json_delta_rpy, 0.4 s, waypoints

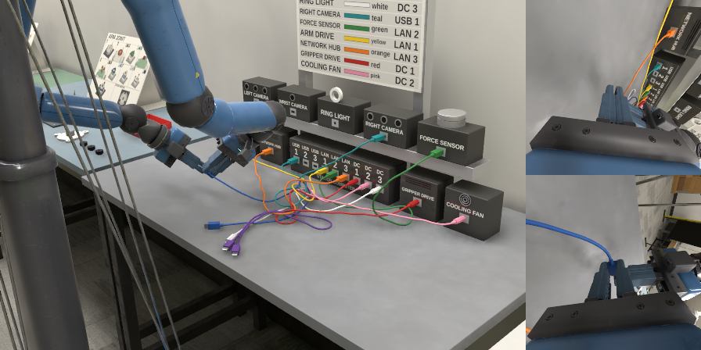R 361 30 77, -50 57 -65, -69 19 70, 15. L 359 69 75, 65 -33 -69, 67 -18 72, 3. Base. Camera -462 -1209 654, 58 72 -38, 76 -64 -5

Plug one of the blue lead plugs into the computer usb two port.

{"right": {"position": {"x": 0.5, "y": -0.3, "z": -0.3}, "rotation": {"roll": -0.2, "pitch": -0.1, "yaw": -0.1}, "grip": 0.00}, "left": {"position": {"x": -0.8, "y": 0.1, "z": 0.5}, "rotation": {"roll": -0.1, "pitch": 0.0, "yaw": -0.1}, "grip": 0.36}, "base": {"forward": -0.1, "left": 0.0, "turn_left": 0.0}}
